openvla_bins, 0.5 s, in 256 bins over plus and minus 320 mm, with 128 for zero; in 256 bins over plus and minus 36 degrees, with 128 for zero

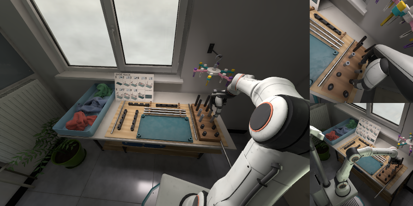R 436 57 766, 1 87 49, 9 -49 87, 51, tips 21 17 177, 21 116 178, 9 62 105, -14 57 93, -30 55 85. Base. Camera 770, 0 -73 -68

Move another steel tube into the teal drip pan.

74 132 140 108 146 97 95 128 128 128 128 128 128 128 128 128 128 128 128 128 128 128 128 128 128
